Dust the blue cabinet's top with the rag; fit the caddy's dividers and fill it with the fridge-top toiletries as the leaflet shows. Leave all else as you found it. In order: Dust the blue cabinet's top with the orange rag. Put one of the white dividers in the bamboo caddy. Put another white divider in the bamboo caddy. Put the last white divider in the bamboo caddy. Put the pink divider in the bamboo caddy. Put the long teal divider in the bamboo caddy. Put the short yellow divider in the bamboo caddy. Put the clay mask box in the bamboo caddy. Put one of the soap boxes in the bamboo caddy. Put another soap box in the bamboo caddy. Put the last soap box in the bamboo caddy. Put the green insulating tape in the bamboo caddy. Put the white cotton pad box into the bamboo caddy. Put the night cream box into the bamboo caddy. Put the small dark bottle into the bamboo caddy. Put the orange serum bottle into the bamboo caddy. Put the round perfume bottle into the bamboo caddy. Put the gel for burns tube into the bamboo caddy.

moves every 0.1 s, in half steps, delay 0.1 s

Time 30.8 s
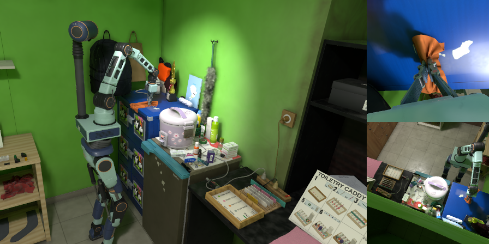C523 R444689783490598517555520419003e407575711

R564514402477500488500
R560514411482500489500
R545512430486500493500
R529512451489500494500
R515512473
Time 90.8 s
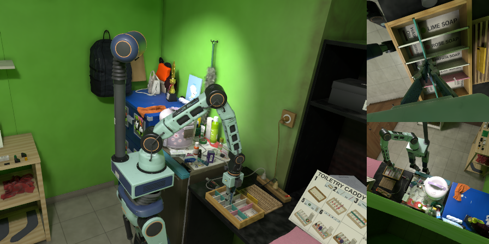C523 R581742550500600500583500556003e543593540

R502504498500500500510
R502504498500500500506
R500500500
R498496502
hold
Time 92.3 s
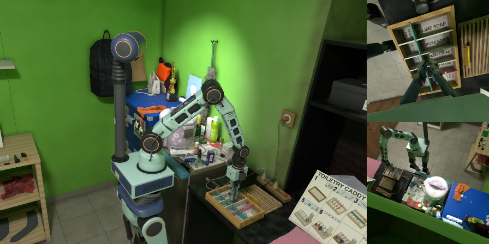C523 R587732553501600500583500556012e539589540

R596494544
R594496543
R589500539
R574510534
R547522521
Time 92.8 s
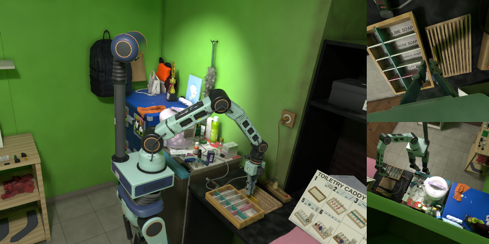C523 R612730564499600500583501556012e548600544

R520528508
R504518501
hold
hold
R500508500
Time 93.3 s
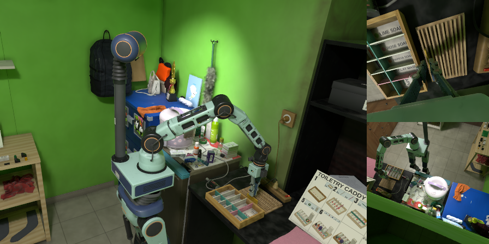C523 R616735566500600500583500556012e553606546

R502518500
R502528502
R500530502500502500500
R500528500
R502520500
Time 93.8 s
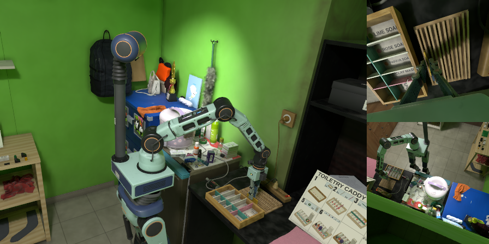C523 R616741566500600500584500555012e555610546

R500512498
hold
hold
R500500500500500500488
hold
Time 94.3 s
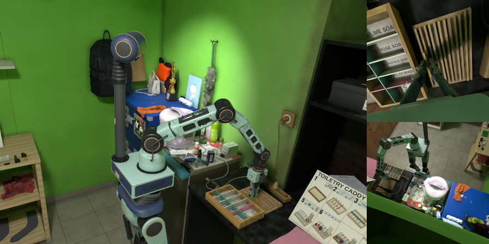C523 R616743566500600500584500555012e556612547

hold
hold
hold
hold
R500486500
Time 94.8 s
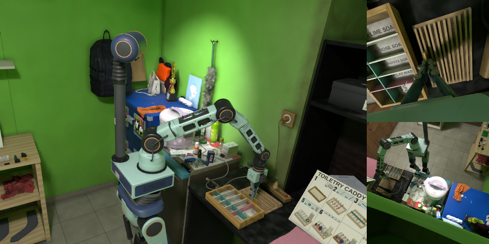C523 R616743566500600500584500555003e556612547

R500468500
R500442500
R497430494
R491444463
R482470428e479466465
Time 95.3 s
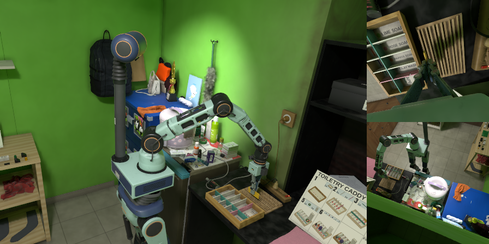C523 R616730564501600500583499555003e552605545

R478490409500498502500
R478500409
R478506417
R483512434
R491520465
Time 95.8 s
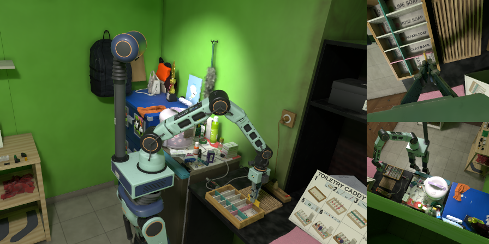C523 R610729541500600500583500556003e547598534

R498524488
R500516500
hold
hold
R500504500
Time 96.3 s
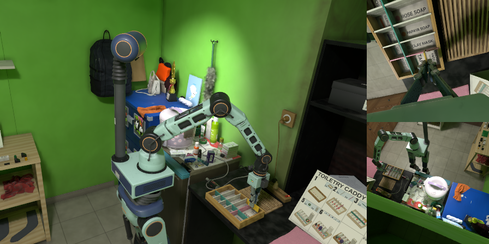C523 R609732539500600500583500556003e548600531

R500508500
R500510500
R500512500
R500512500
R500510500
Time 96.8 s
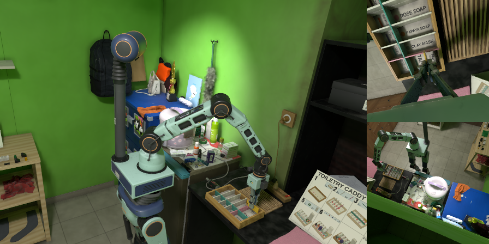C523 R609735539500600500583500556003e549601532

R500506500
hold
hold
R500508500
R500516500
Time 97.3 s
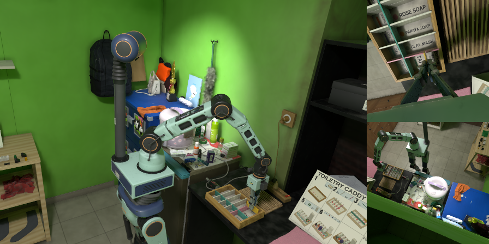C523 R609736539500600500583500556003e549602532

R500522500
R500522500
R500522500
R500518500
R500510500
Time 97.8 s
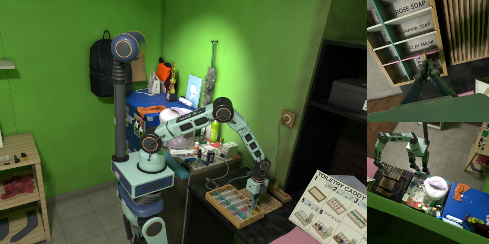C523 R609742539500600500583500556003e552605532

hold
R500502500
hold
R500502500500498500510
hold
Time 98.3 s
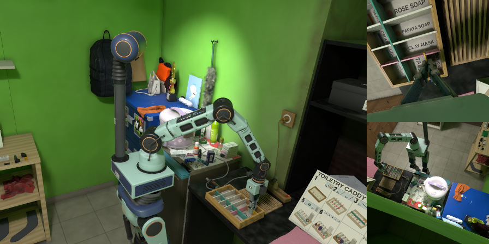C523 R609742539500600500583500556003e552606531

R500502500500500500506
R500498500
hold
hold
hold
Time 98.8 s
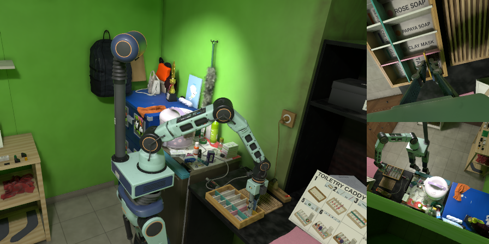C523 R609742539500600500583500556012e552606531

hold
hold
R500484500
R496466503500500500506
R485450515502502500500
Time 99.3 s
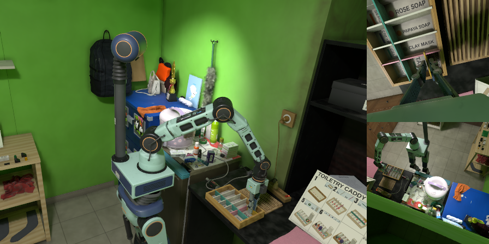C523 R609740539500600500583500556012e551605531

R468446533504504501517
R448460555509506502500
R433480572511506504520
R428490577511508504500
R428490577511508504520
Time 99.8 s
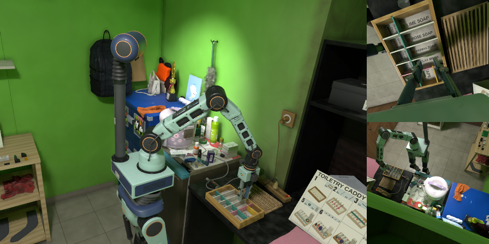C523 R597730552499600507585498552042e543593534

R426488578513508506500
R424488580513508506519
R426488578511508506500
R426488578511508506519
R426490578513508506500
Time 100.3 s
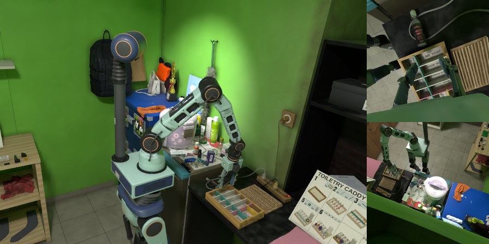C523 R577727574496598517589496545070e536586538

R424490580513506506517
R426488580511506506500e481486518
R428488577511508506508e482488520
R426488578513508506500
R428488577513506506505
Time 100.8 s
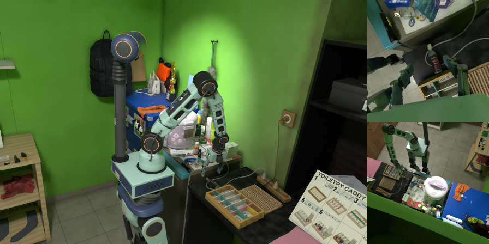C523 R556724595494596528593495537095e530581543

R426488578512506508500
R424490580512508508504
R426490578511508506500
R426488578513506506505
R428488577514506507500
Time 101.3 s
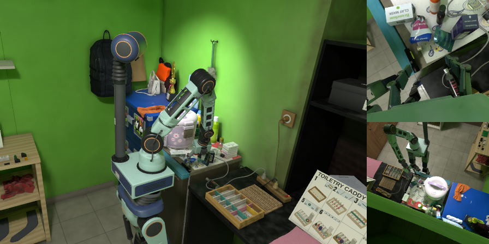C523 R536721617491592538595496530105e528580548

R428488577512506508504
R426488580512506508500
R428490579511506506503
R435502574511506506500
R446514568509504506500
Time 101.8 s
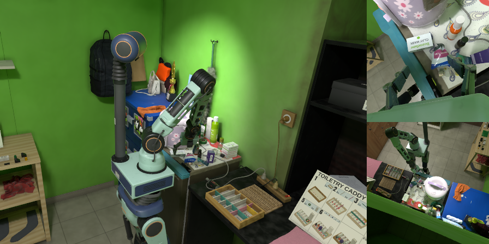C523 R516718638489587548597499524114e529582557

R467524549507502505500
R485526529
R498516511
R500506502
hold
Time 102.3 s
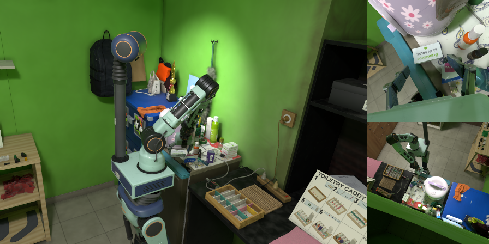C523 R510723648488585551597501523114e535590566

hold
R500508510e506510511
R498518521e511520524
R497528527e512528532
R495530525e512530532
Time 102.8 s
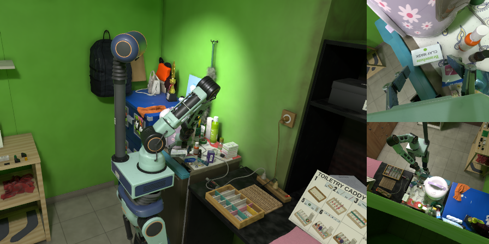C523 R510726651487585551597501523114e537592569

R496526519e513528526
R497522515500502498500e510524520
R497514507e506514511
Re503506504
hold
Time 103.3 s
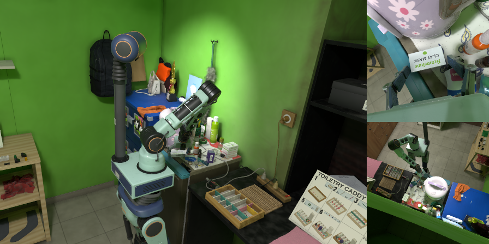C523 R509731655489585551598500522115e540599575

R500502500500500502460
R500502500500500502460
R500500500500500500460
R500500500500500500460
R500500500500500500490
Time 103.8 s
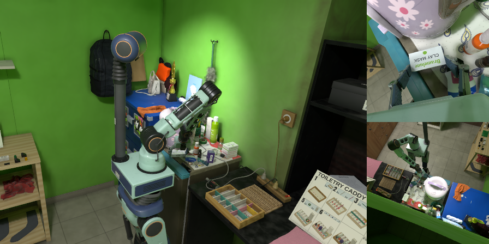C523 R509731655488585551598500522099e540599575

R500500500500500500490
R500500500500500500490
hold
hold
hold
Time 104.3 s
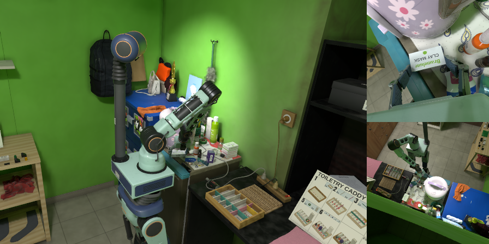C523 R509731655488585551598500522098e540599575

hold
R500484500
R504466497498500500500
R518450480491498496500
R535442459484496489500
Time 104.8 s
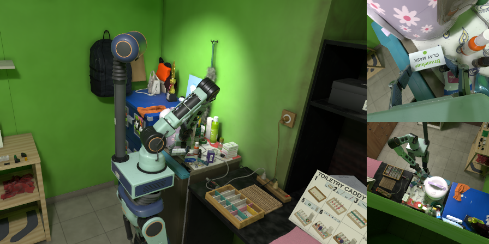C523 R510727654488586550598501522098e537595574

R550448441477496484500
R560456431472496483500
R567458428470496481500
R570458423470496481500
R570460419468496480500
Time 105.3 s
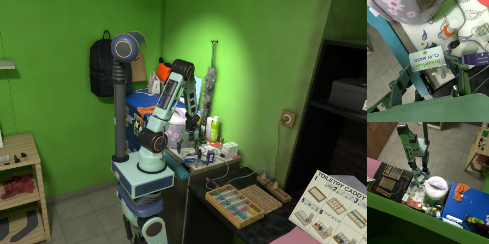C523 R524714637499596529596493528098e505574574

R572464419466496480500
R574466418466494480500
R573472416466494480500
R577478414464494481500
R575486416464494481500
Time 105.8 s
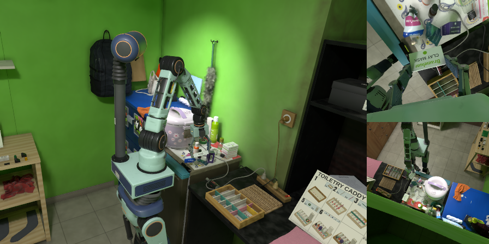C523 R543705614514599500592487536098e492569573

R575494416464494481500
R575498416462494483500
R573506416462494483500
R573512416462494483500e508534564
R573520416464494483500e513546575
